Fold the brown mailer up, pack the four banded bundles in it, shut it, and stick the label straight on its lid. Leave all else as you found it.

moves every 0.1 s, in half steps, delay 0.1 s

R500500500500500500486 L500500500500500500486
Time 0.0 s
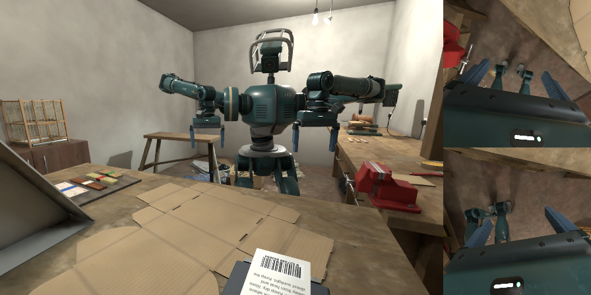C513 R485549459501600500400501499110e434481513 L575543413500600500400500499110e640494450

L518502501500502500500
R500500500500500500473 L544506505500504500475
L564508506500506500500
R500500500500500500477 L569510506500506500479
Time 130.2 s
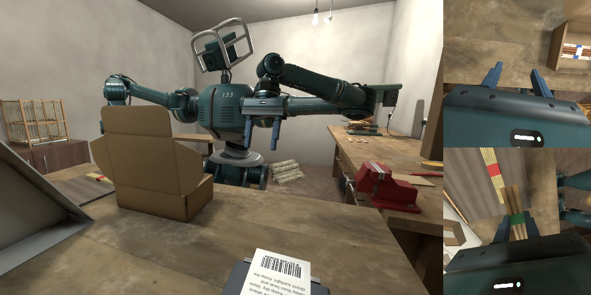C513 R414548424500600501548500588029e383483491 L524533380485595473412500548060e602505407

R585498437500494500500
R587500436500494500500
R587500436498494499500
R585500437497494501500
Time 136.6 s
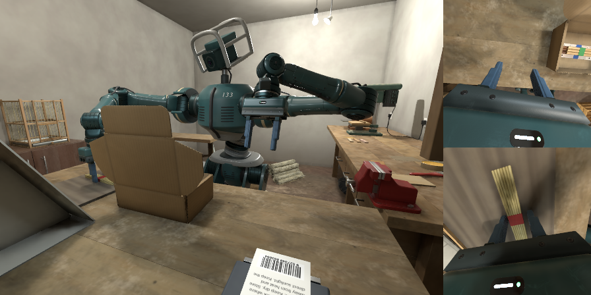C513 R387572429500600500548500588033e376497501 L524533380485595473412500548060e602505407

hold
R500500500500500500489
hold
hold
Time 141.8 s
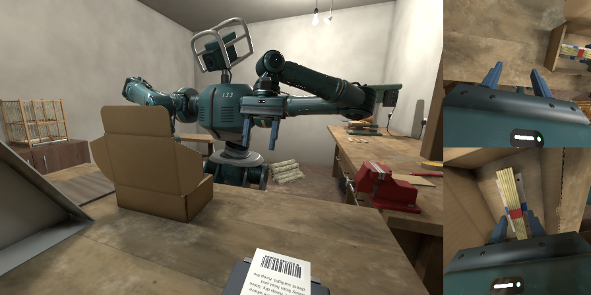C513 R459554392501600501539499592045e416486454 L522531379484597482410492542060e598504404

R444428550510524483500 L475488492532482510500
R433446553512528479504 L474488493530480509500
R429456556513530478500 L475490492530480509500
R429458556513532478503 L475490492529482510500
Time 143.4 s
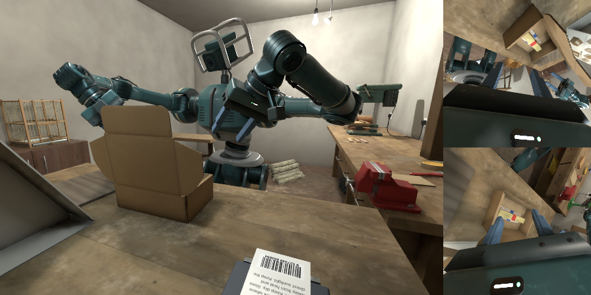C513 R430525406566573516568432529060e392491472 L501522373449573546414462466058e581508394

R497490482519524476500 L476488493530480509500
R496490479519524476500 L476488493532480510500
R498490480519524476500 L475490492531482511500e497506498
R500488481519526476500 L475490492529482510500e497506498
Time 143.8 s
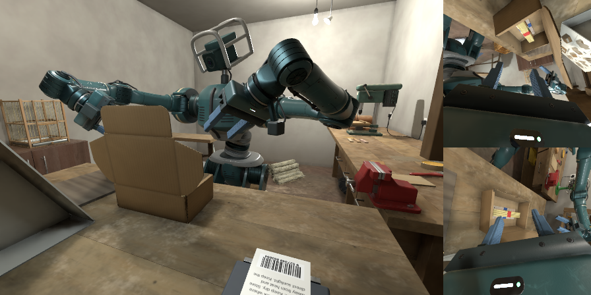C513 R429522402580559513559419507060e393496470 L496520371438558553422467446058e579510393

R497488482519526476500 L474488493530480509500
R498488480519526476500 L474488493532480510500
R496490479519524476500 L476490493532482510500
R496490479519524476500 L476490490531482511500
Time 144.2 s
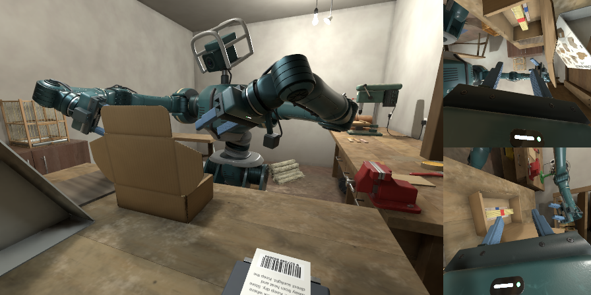C513 R429520398590543504543411486060e392500470 L490517370427541555433475430058e579513393

R496490479519524476500 L476488490529480510500
R496490479519526476500 L477490488530480509503
R496490479519526476500 L476490486532480510500
R496488479519526476500 L475492483532482510495
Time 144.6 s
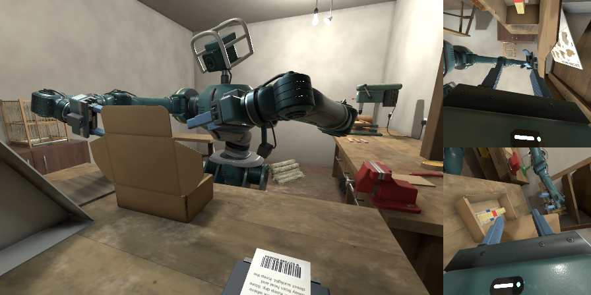C513 R428518394596527493523408467060e390504472 L486515367418524552445488418061e580517394

R496490476519524476500 L475492480531482511500
R494492475517524475500 L476496474529480510500
R491494472519526476500 L475516464529480510500
R489494468519526476500e490508508 L474540461524484510500
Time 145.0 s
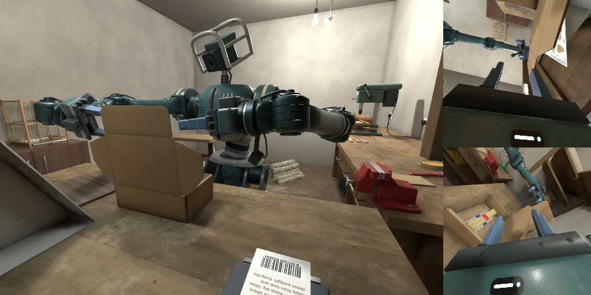C513 R427516389597512478500412453060e387508475 L480514362410508543457503410056e579521394

R486496461518524478500 L475572471515490507500
R484500457517524480500 L480586486
R489502472511516486500 L488562497502498501500
L495524501
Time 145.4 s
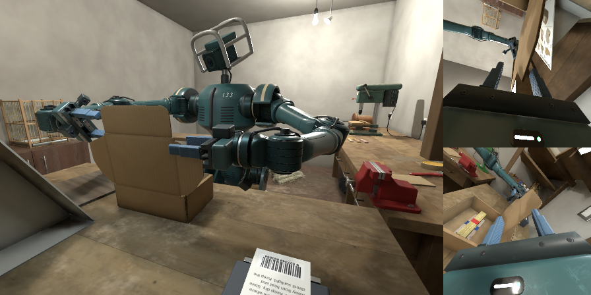C513 R424515381593501463478420444060e387510475 L476529357407500538462510408056e574529394

R500498500
hold
R499500497 L500502500501500498486
R498498492 L493504503
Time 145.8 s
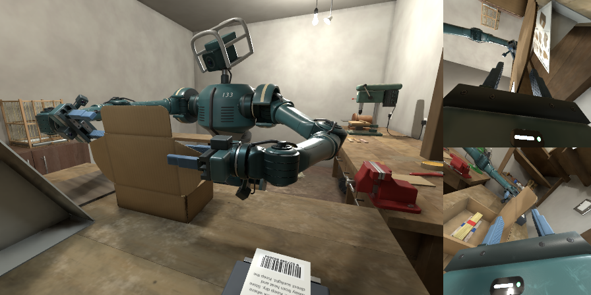C513 R424515381592500462477421444060e387510476 L475530358407500538463510408056e574529394

R499498486 L485508505498500499477
R504498481 L481510508
R510498483 L484510507499500502481
R515498486497500501500 L488508504
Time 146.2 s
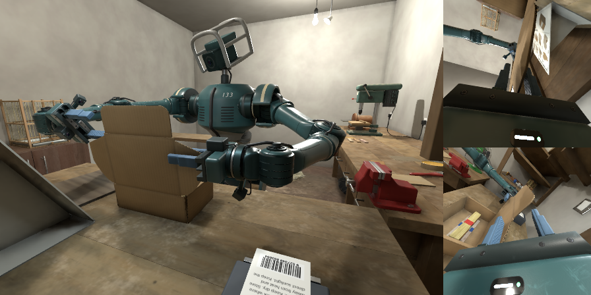C513 R424514378592500462477421444060e390510472 L473531359407501538463510408024e573530394

R518500490 L492504502500500500480
R519500492496500502500
R519500492 L499500502
hold
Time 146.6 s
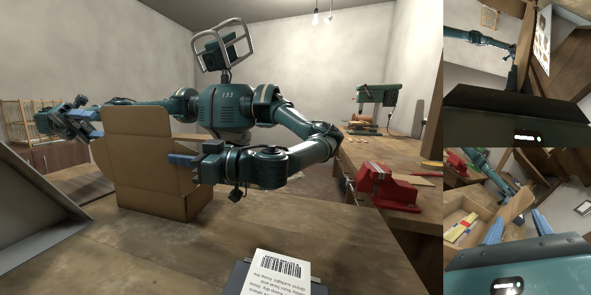C513 R427514376593500462478419445060e391510470 L471532359407500538463510408003e572530394

R505500499497500501500
R500500500485500505500
R501502503475500511500
R501502505468500514500
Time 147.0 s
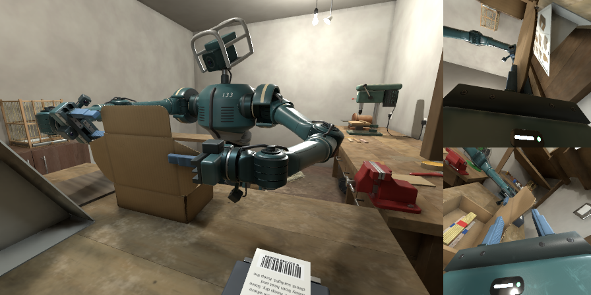C513 R429514375593500462480415451060e391511470 L471532359407500537463510408003e572530394

R502500508466500514500
R504500509466498514500
R504502509467498513500
R504504509467500513500
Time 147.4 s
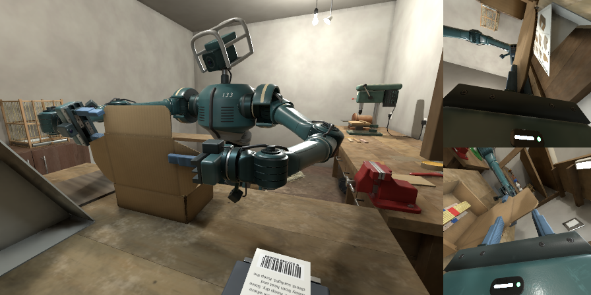C513 R429514377593500462489404473059e389512472 L471532359407500538463509408003e572530394

R504506509466500514500
R504508512466500514500
R504512512466500514500
R504516512465498516500
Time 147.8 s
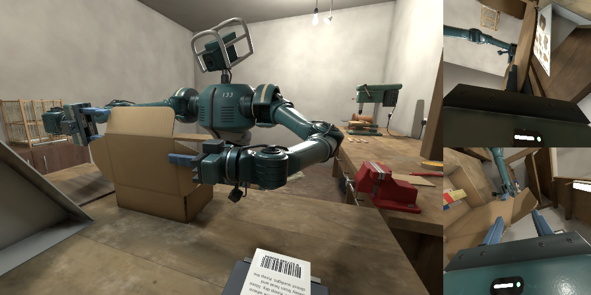C513 R430515379592500462498400496060e387514475 L471532359407500538463509408003e572530394

R506522513466498514500e493508512
R505530515468498514500e493514512
R505538515475500511500e492518514
R504542512486500508500e495522509
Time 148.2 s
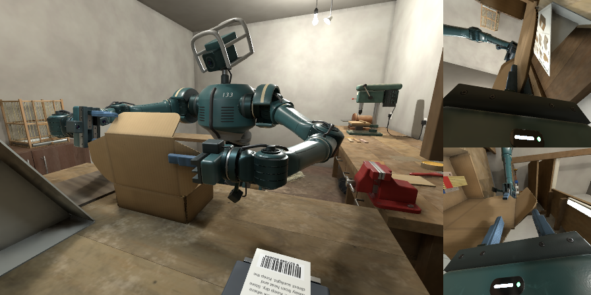C513 R431518382593499462507402519060e386516478 L471532359407500538463509408003e572530394

R504544509
R501544503
R501546498504500500500
R499542495514500497500
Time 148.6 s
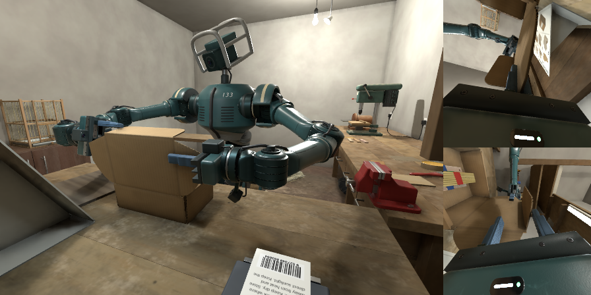C513 R432526383593499462509403523060e386521479 L471532359407500537463510408003e572530394

R499532495520500493500
R501502498512500496500
R501472503502500501500
R500452500501500503500
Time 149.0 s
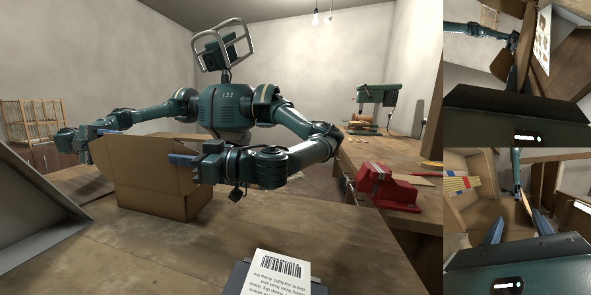C513 R432528383593499463505401516060e386521479 L471532359407500537463510408003e573530394

R497452493508502498500
R497460489517502494500
R492466490524500491505 L500500500500500500515
R472468500521500492500 L500500500500500500509
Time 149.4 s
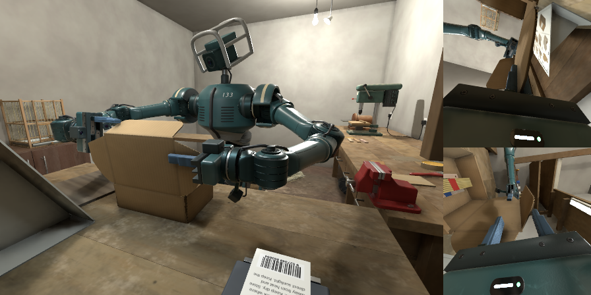C513 R431519382592500462504400509060e386515478 L471532359407500537463510408003e573530394

R454472510512500496500 L500500500500500500519
R462472512493500503500
R484472507476500509503 L500500500500500500516
R499472502467500513500e497490501 L501500498503500499500
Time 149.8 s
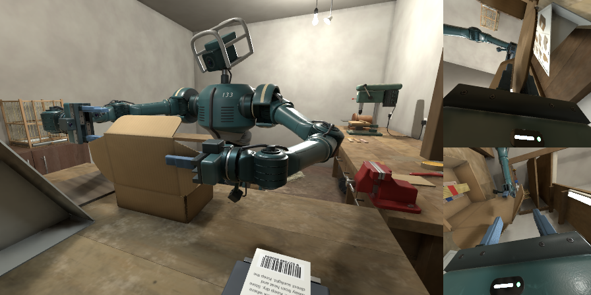C513 R424513383593500462503400506068e385513479 L471532359407500537463510408026e573530394

R498474499466500514504e499486497 L499502497503500499513
R498480496466500514500 L498502496504500498500
R497484493466498514505 L499502495507500497514
R497490489467498513500 L500502493509500496500
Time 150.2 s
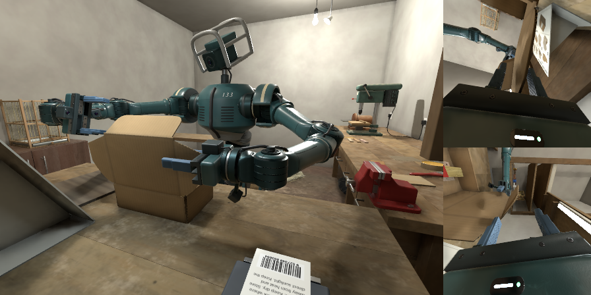C513 R424508383592500462513405530076e385511478 L471532359407501537463512408048e572530394

R495494485467500513507 L500504493509500496513
R494500483467500513500 L499504495510500495500
R492504481466500514506 L497504493512500496513
R492510479466500514500 L498506492512500496500
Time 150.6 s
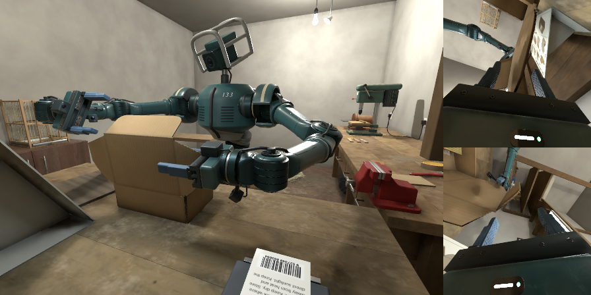C513 R423507380593500462521417552088e388512474 L471533357407501537463520409070e570530393

R492518479467500513508 L499506490515500495514
R493536480467500513500 L499504490515500495500
R494554483466500514508 L496504491513500494513
R494570487466500514500 L497504489513500494500
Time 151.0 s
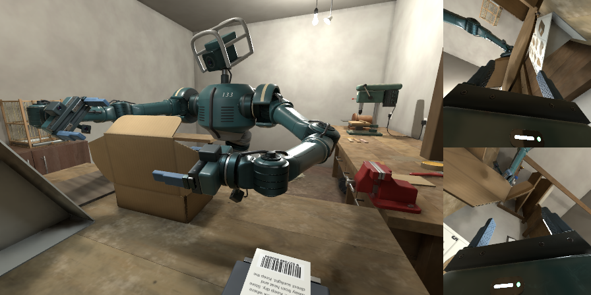C513 R421512376593500462528435570102e394515468 L471534355407500538464531412093e568530393

R498580487468500514504 L497504489515500495513
R516584484475500511500 L499506490515500495500
R535580481481498508500 L498506492513500494500
R529552487
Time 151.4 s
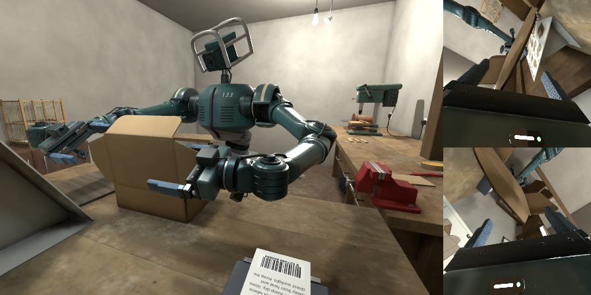C513 R423529373593500462534454582110e401523462 L470535353407500538466541415110e566529392

R510520495496500502500
hold
hold
R508500502 L496500507
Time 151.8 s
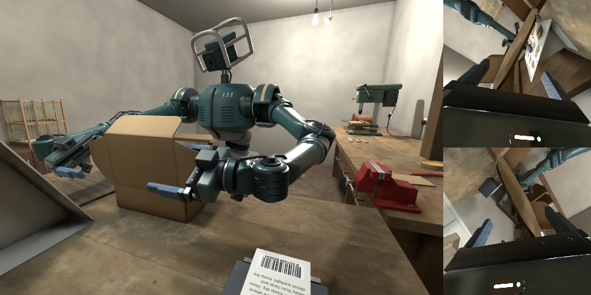C513 R425533371593500462534457584110e403524461 L470535353407500538466543416110e566529392

R515500509497502501500 L492498516497500501500
R519498519 L495496525
R519498523 L500496531
R522496525e466502538 L504498533e534496506
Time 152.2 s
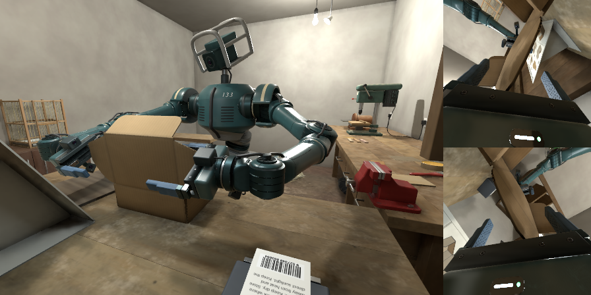C513 R428533374592500462535458584110e395526469 L469535357407501538466542416110e569530393

R522496525 L503498534
R524498522 L498498534
R530498516 L489498533
R539498509 L479498534
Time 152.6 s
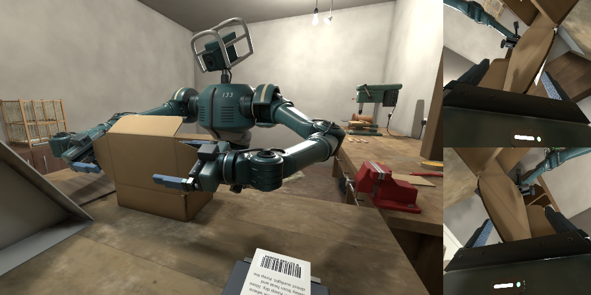C513 R432533379592500461535458583110e390527476 L470535363407501537467542415110e575529395

R546498504 L469498535
R550502498 L463500534
R551502493 L459500534
R555500493 L458500535
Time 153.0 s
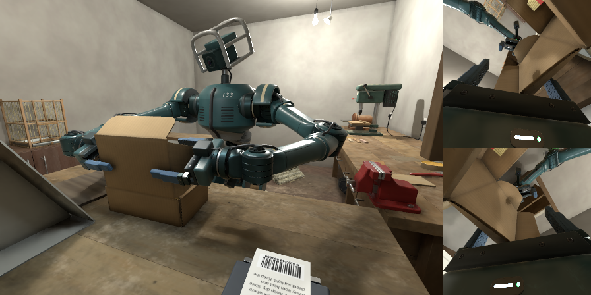C513 R438532380592500461535458584110e389527477 L466534368407501537466542416110e575530395

R552498494 L462500533
R533500496 L475500522
R507500500 L494500506
R462502505 L530500474
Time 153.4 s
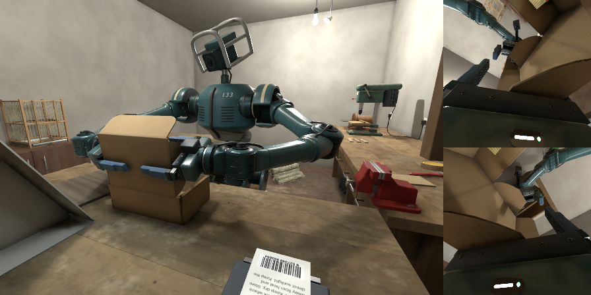C513 R448532379592500461535458584110e391529475 L458534375407501538466542416110e572531394

R425498509 L559496452
R421470507 L561470453
R448438506 L541440471
R476414504503500499500e485450502 L520416486503500499500e511456493
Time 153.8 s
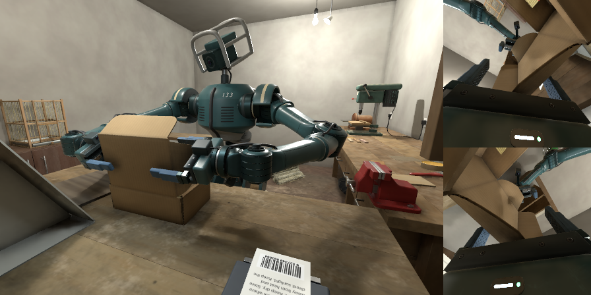C513 R435528380592500462535458584110e388525477 L468530367407500538466542416110e577528395

R492414502509500496500 L507414497509500496500
R498440499519500492500 L500438500519500492500
R498472496528500489500 L499472497528500489500
R497494493533500487500 L499494495533500487500
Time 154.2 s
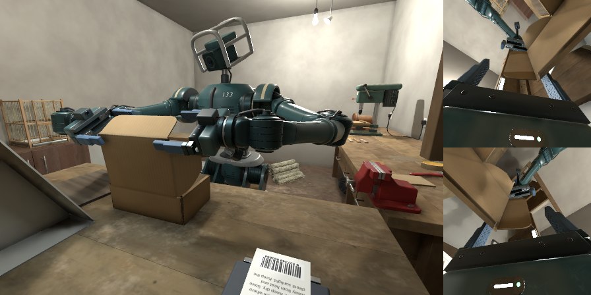C513 R434514381592500462533449579110e387517477 L470515366407501538468551420110e577521394

R500500496534500486500 L499500495534500486500
R500504496533500485500 L498504496534500486500
R498508496532500486500 L498508496533500487500
R497512493533500487500 L496512495532502486500
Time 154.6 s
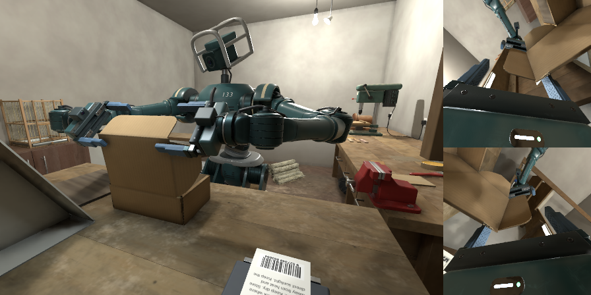C513 R433514380593499462526428565110e387516476 L470516365407500538474572435110e577520393

R497514493533500487493 L495516492532502486493
R499518490533498487500 L493518491532502486500
R499522490533498487487 L495522490533502485490
R498524487532496489500 L493524489533504485500
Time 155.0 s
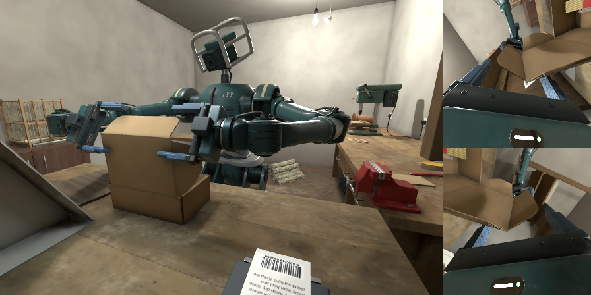C513 R433517378593500463518413545110e389516473 L469519363408501539481587454099e574520392

R497526486532496489482 L491526488533504485494
R498526485535496488500 L491528488533504485500
R498526487532496489500 L493526489530504485500
R500518493520498493500 L495516492518502490500
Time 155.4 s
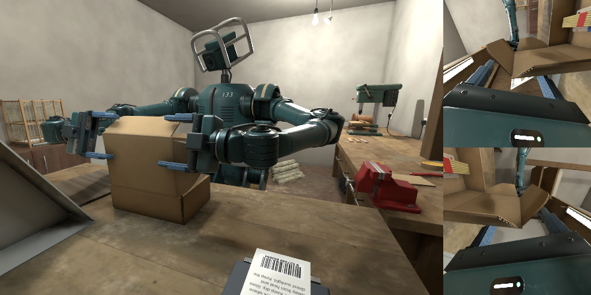C513 R432522375594501466509403523092e395517467 L467524361409501542490597477092e569521391

hold
R500500500
hold
hold
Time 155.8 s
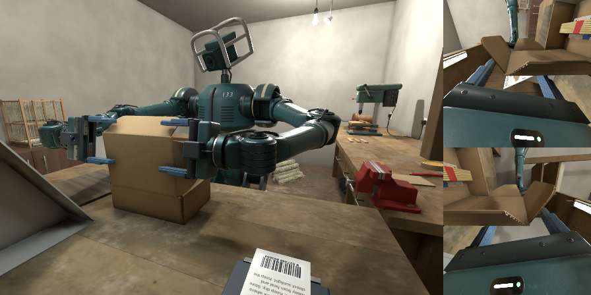C513 R432524374594501467507402518092e395518466 L467526360410502543493598482092e568520391

hold
hold
L499500497
hold
hold
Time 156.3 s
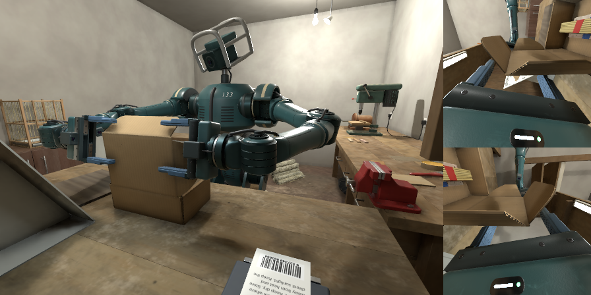C513 R432524374594501467507402518092e395518466 L467526360410502543493598481092e568520391

hold
R503502502491500504493 L489500507495500504497
R506504506479498508484 L480502514490500505487e495496497
R506510506475498511500e495502509 L485508514481500508500
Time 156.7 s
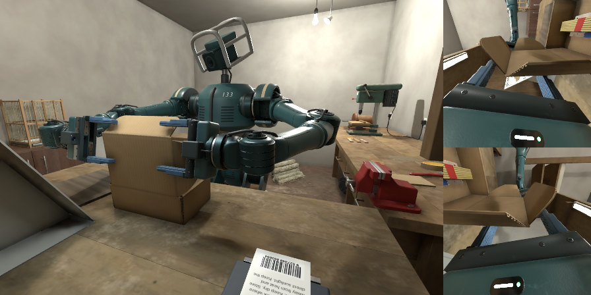C513 R433524375594501467510404525080e395518467 L464526361410501543491597478080e567520390

R504514505478500510486e493500508 L497512510473498510486
R502516504480500509500 L502516504473498510500
R504518500484498507500 L498516503479500508500
R516514493 L484514507
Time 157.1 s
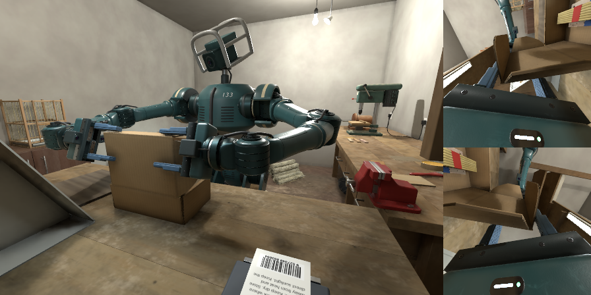C513 R433526376594502467515409539066e394519468 L464528363409503542485591461066e568521391

R532508486 L469510512496500502500
R543504484 L457506516
R544502482 L456504518
R544502482 L455504517
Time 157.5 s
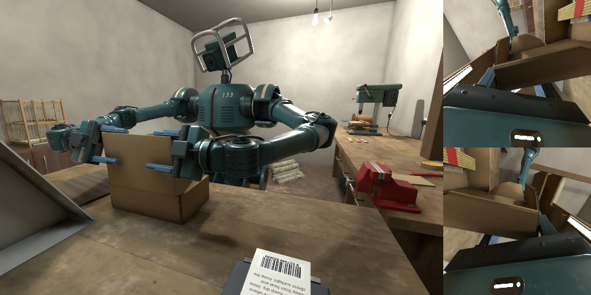C513 R440527373594502467516409540066e397519465 L457529365409502542483590460066e564523390

R541502482 L457504516
R528502489500502500496 L472502511501500498495
hold
L490502505
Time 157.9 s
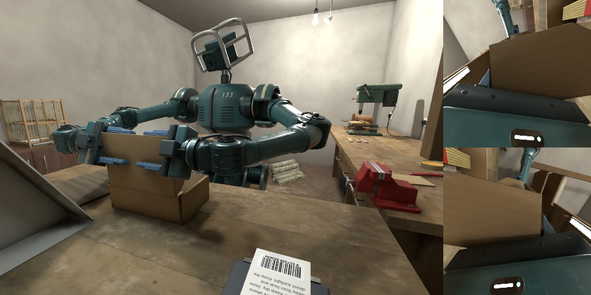C513 R444527371594501466516410540062e398520464 L453529367409502542484590460062e561523390

hold
R514502497501498503496 L490502505500500500496
hold
R515502498
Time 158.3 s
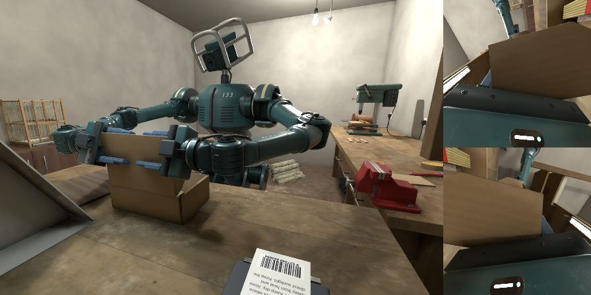C513 R444527371594501466515410540059e398520464 L453529366409502541484590460059e561523390

hold
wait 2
R520502510489498507500 L497504521486502503500
R525504524476498513500 L501506533473502510500
R528508531467500515500 L504508540467500513500
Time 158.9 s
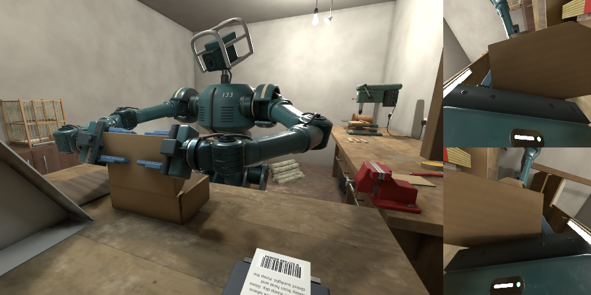C513 R445527373594501466519414548059e395521467 L454529369409502541480585452059e564524390

R528510531466498517500 L504512540467500513500
R527514528469498516500 L504514540467502513500
R527516528469498516500 L502516539467502513500
R527518528469498516500 L503518537467500513500
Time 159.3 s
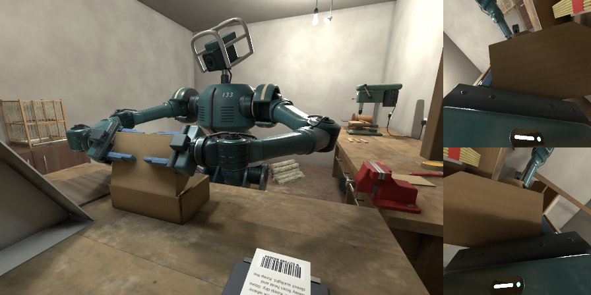C513 R448529380594502465527431567059e390524474 L456531376409504541473569433059e570526392

R527520525469498516500 L503522537467500513500
R527522525469498516500 L503524534467502513500
R526526523469498516500e490510520 L503526534467502513500
R526528523469498516500 L501528533467500513500
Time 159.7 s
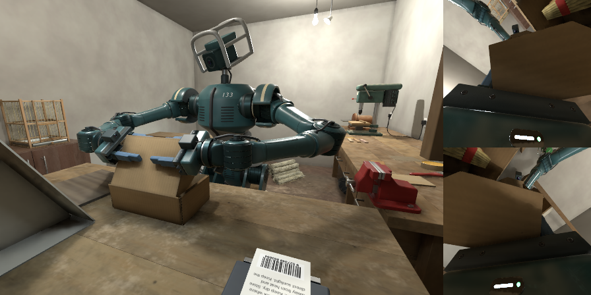C513 R450532386593503464533452581059e387527480 L459534381408505539468548418059e575530395

R524528522469498516500 L500528531468502514500
R525530520469498516500 L500530531468502514500
R525532517469500516500 L500532528467502513500
R523534516469500516500 L498534527467502513500e508516510
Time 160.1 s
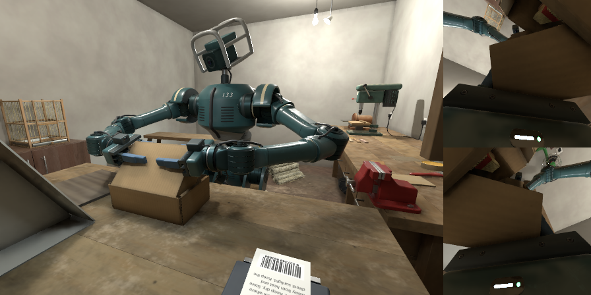C513 R452537391593504463537477590059e386532485 L461539386408505538464523410059e579534398

R521534515469498516500 L497534524468500514500
R522536513472498516500 L496534523468500514500
R522534511475498515500 L497534521469500512500
R519524507485498510500 L493524515481502508500
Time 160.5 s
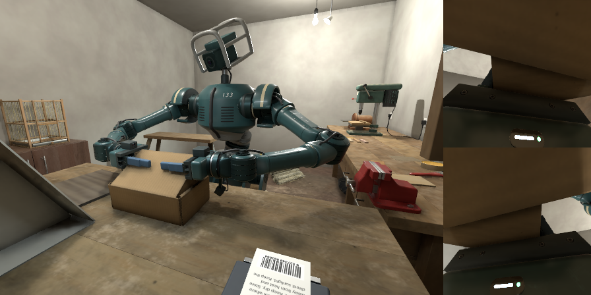C513 R453543394592503462538502592059e386537489 L462545390407505537463498407059e581538400

hold
hold
R515506498 L491506507501500498500
R515506498503500502500
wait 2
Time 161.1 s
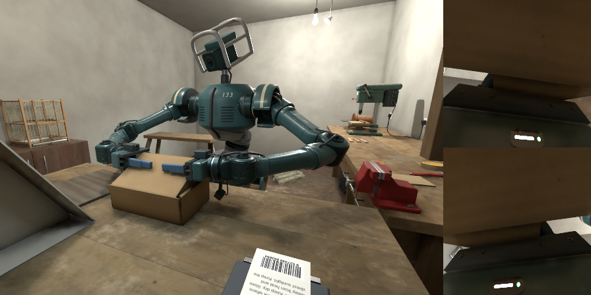C513 R453544394592504462538506592059e386538489 L462546390407505537462494408059e581538401

R503508502502500504500 L501508503500500500500
R492510509500500504500 L513508498497500501500
R480510514500500504500 L523510493495498501500
R470514515498500503500 L531514488495498501500
R468522514491500507500 L529520490491500504500
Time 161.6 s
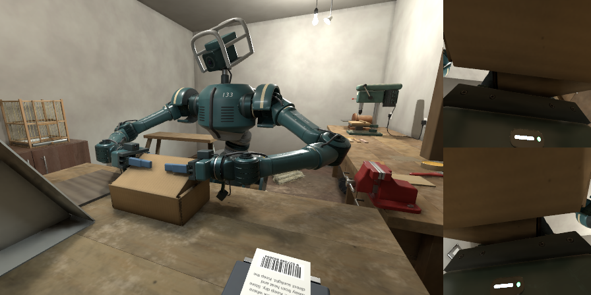C513 R451545397593504462537509592058e385538491 L466547390407506537462491408059e584539402

R476522513487500506512 L523520493487500506512
R486516515498500499500 L519514500500500504500
R492506516512502488518 L514506504516500500520
R497504517518502485500 L512502507524500498500
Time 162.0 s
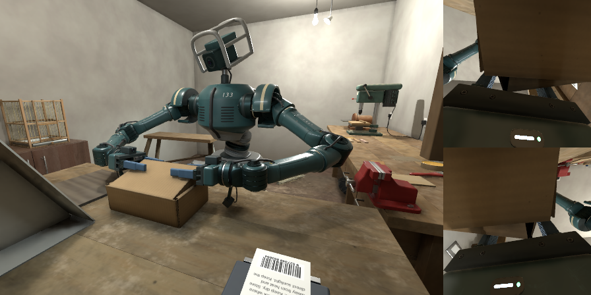C513 R448548399592503462538510592079e384540495 L470550390407503537462490408080e586540404

R498508515517502487511 L510504511523500497511
R502514513512500491500e497500510 L507512511513502498500
R503522511507500497500 L505518510
R501526510 L504524509
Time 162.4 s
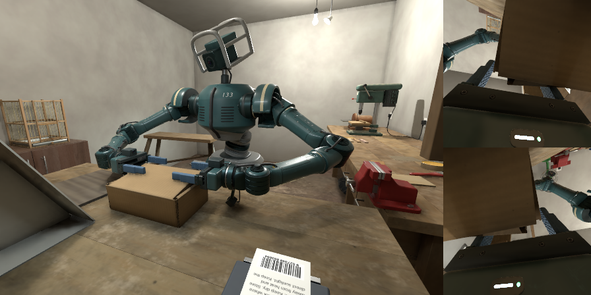C513 R448550402592500462538501592090e384541497 L471552392408500538462499408091e587541405

R500526507 L501524505
R501518503
R501514503503500499505 L500512500501500498504
hold
